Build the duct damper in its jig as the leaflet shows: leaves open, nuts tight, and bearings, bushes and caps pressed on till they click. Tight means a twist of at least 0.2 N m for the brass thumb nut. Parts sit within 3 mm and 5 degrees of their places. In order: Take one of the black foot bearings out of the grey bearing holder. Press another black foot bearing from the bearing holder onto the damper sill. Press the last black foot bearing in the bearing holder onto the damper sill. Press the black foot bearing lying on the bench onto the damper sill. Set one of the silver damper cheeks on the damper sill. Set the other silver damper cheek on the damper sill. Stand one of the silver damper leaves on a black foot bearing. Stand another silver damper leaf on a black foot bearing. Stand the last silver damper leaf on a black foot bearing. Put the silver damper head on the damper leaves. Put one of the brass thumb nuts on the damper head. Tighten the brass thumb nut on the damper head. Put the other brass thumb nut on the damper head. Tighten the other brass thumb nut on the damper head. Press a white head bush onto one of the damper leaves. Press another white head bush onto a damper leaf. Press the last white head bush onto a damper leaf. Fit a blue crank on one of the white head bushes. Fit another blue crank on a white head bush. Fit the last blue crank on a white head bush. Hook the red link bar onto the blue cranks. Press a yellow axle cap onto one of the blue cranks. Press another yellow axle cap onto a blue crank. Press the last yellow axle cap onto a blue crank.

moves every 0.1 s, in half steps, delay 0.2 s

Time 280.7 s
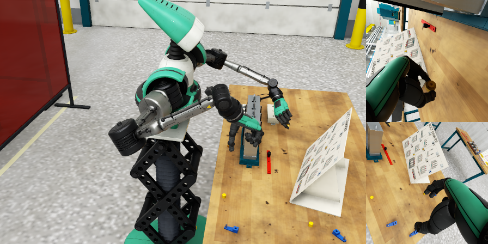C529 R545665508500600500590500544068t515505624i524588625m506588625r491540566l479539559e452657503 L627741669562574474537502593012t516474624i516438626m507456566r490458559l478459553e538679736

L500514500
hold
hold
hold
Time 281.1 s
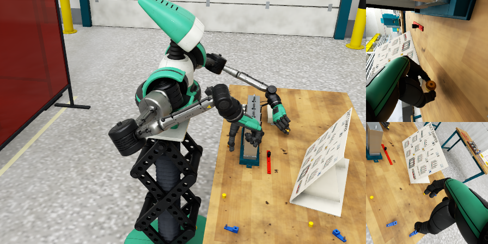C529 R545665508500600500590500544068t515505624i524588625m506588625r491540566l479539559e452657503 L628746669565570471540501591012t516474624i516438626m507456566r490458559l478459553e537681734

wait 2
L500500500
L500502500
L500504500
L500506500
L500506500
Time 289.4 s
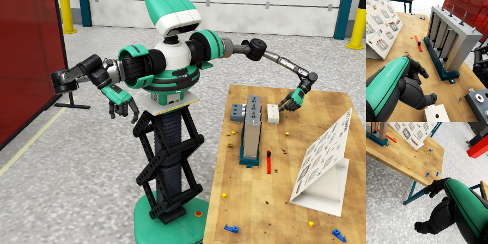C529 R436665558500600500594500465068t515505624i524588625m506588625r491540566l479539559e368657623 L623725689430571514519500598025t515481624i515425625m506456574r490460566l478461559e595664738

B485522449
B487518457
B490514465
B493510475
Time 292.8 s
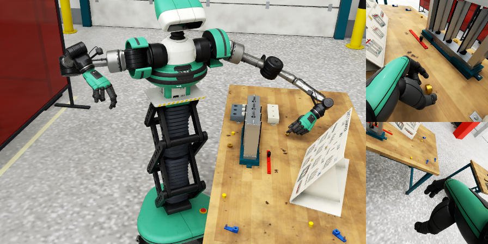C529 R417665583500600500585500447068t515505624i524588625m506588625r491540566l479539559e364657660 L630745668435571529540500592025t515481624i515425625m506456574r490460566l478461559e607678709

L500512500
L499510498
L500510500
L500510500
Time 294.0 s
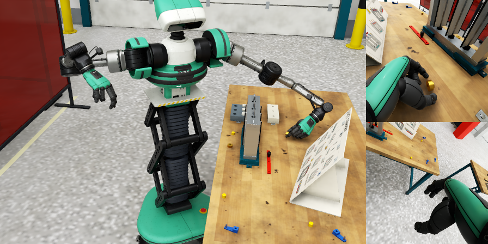C529 R417665583500600500585500447068t515505624i524588625m506588625r491540566l479539559e364657660 L630750668435571529540500592024t515480624i515426625m506456574r490460566l478461559e604682703

Lt500496500i500505500
Lt500497500
Lt500497500i500505500
Lt500496500i500505500
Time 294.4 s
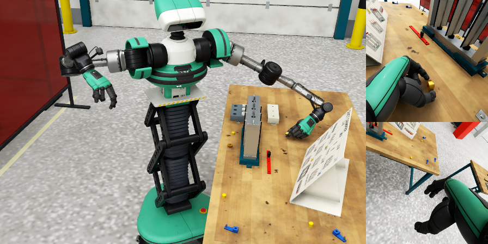C529 R417665583500600500585500447068t515505624i524588625m506588625r491540566l479539559e364657660 L630749668435571529540500592015t515474624i515432625m506456574r490460566l478461559e604682703

Li500505500
Lt500496500i500501500
Lt500497499i501504499
Lt500493498i501508498m500500498r500499498l501499498
Lt500490497i501512496m500500497r500500497
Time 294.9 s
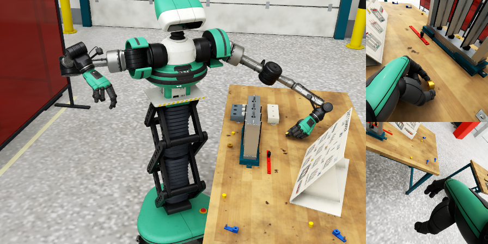C529 R417665583500600500585500447068t515505624i524588625m506588625r491540566l479539559e364657660 L630749668435571529540500592011t515471625i515435626m506456574r490460566l478461559e605682703

Lt501490497m500500497r500500497l501499497
Lt501489497i502512497m500500497r500500497
Lt501488497m500500497r500500497l500500498
Lm500500497r500500497l500500498
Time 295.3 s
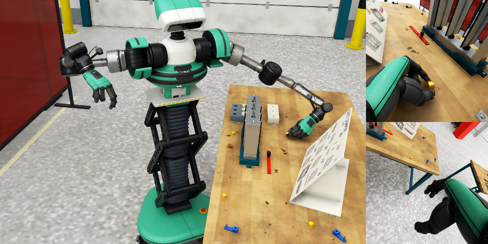C529 R417665583500600500585500447068t515505624i524588625m506588625r491540566l479539559e364657660 L630749668435571529540500592010t515471624i515437625m506456571r490460563l479460557e605682703

hold
Li501511497m500500497r500499497l500499498
hold
Lm500500497r500499498l500499498
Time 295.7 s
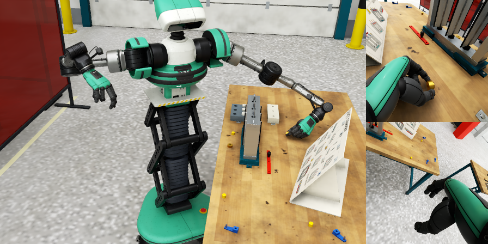C529 R417665583500600500585500447068t515505624i524588625m506588625r491540566l479539559e364657660 L630749668435571529540500592010t515471624i516437626m506456567r490460559l478460554e605682703

hold
Lm500499498r500499499l500499498
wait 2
L500494500m500500499r499499499
L500486500499500498500
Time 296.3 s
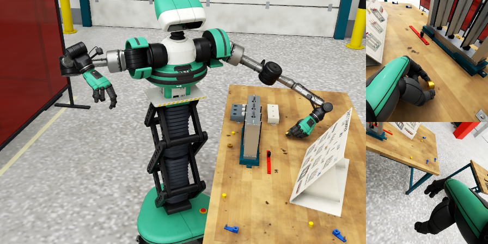C529 R417665583500600500585500447068t515505624i524588625m506588625r491540566l479539559e364657660 L630749668435571529540500592010t515471624i515437626m506455563r490458557l478458551e605682703

L500476503498500494500
L499466506494500489500
L499456508489498478500
L497454510485498466500
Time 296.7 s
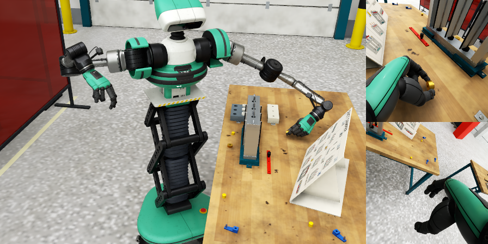C529 R417665583500600500585500447068t515505624i524588625m506588625r491540566l479539559e364657660 L630746668438573528541499591010t515471624i515436626m506455563r489457556l478458551e608677714

L494456512480500457500
L492460513476500451500
L491464514475498446500
L492470516473498445500e467402580
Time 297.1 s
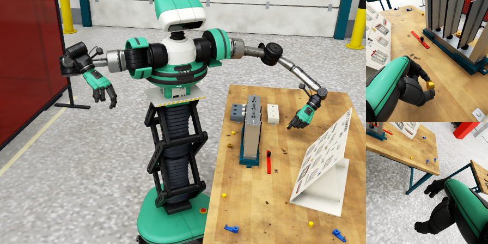C529 R417665584500600500585500447068t515505624i524588625m506588625r491540566l479539559e364657660 L630738670460590518541499591010t515470624i515436626m506455562r489457556l478458551e608657736

L492480519473500445500
L493490520475500446500
L494504522476500445500
L494514519476500445500e458482557
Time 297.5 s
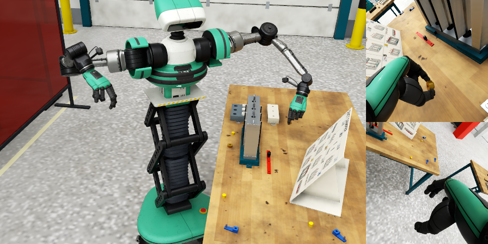C529 R417665583500600500585500447068t515505624i524588625m506588625r491540566l479539559e364657660 L630733673499600501540500592010t515471624i515436626m506455562r489457556l478458551e601639751

L493524518475500446500e457516562
L494530515475500446500e457544565
L495536514478500451500e459566558
L496538511480500457500e457582552
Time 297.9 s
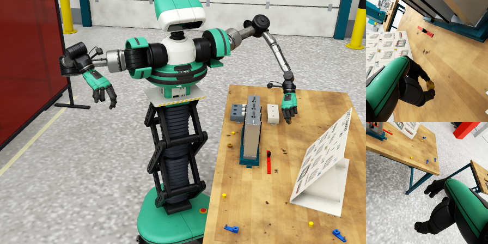C529 R417665583500600500585500447068t515505624i524588625m506588625r491540566l479539559e364657660 L630737676543588482540500592010t515471624i515436626m506455562r489457556l478458551e591640764

L494540509486500468500
L495538506490500477500
L497530502495502486500
L497522500496502495500
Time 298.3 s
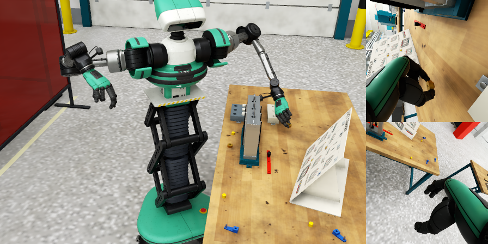C529 R417665584500600500585500447068t515505624i524588625m506588625r491540566l479539559e364657660 L630743678562574473540500592010t515470624i515436626m506455562r489457556l478458551e583657773

L498512501
L501504502500500500500
hold
hold
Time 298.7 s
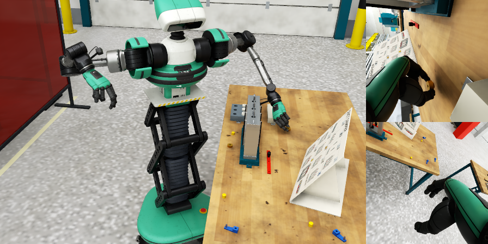C529 R417665583500600500585500447068t515505624i524588625m506588625r491540566l479539559e364657660 L630747678565570471540500592010t515470624i515436626m506455562r489457556l478458551e580663774

hold
L499500498
L499502498
L500504500
L500504500
L500506500
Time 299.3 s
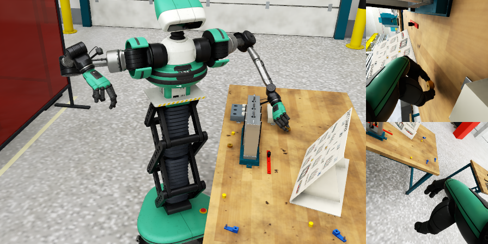C529 R417665583500600500585500447068t515505624i524588625m506588625r491540566l479539559e364657660 L630748678565570472540500592010t515470624i515436626m506455562r489457556l478458551e580663774

L500506500
L500506500
L500506500
L500508503
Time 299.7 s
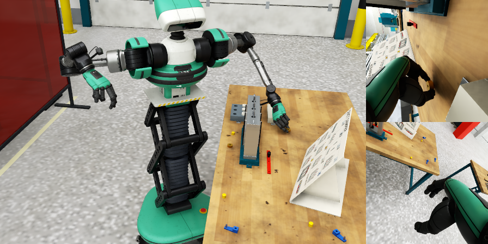C529 R417665583500600500585500447068t515505624i524588625m506588625r491540566l479539559e364657660 L630749678565570471540500592010t515470624i515436626m506455562r489457556l478458551e580664774

L500508503
L500500500
L500498500t503489497
hold
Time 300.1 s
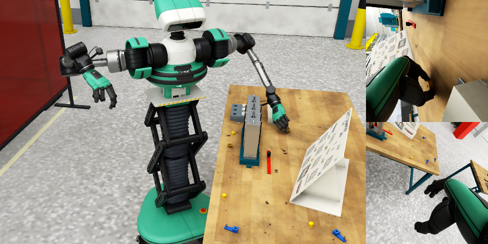C529 R417665583500600500585500447068t515505624i524588625m506588625r491540566l479539559e364657660 L630750678565570471540500592010t515470624i515436626m506455562r489457556l478458551e580665774

hold
hold
hold
Lt501490498
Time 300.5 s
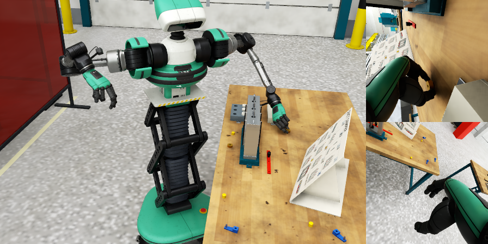C529 R417665583500600500585500447068t515505624i524588625m506588625r491540566l479539559e364657660 L630750678565570471540500592010t516470624i515436626m506455562r489457556l478458551e580665774

Lt500495499i501505499
Lt500500499i500499500
Lt500501500
Lt500501500i500498500
Lt500502500i500498500
Lt501503500i500497500
Lt500506500i500494500m500501505r500502503l500501501
Lt500504500m500502507r500502506l501502505
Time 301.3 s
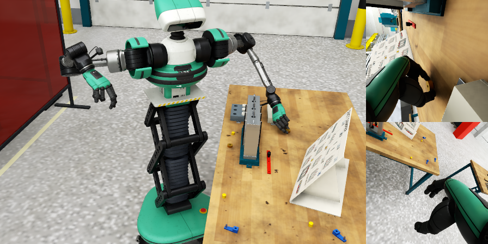C529 R417665583500600500585500447068t515505624i524588625m506588625r491540566l479539559e364657660 L630750678565570472540500592015t516474624i515433626m506455562r489457556l478458551e580665774

Lt499502500m500502507r501502506l501502504
Lt499501500m500500506r500500503l501501505
Lm500499504r500500502l500501504
Lm500500502r500500502l500501504
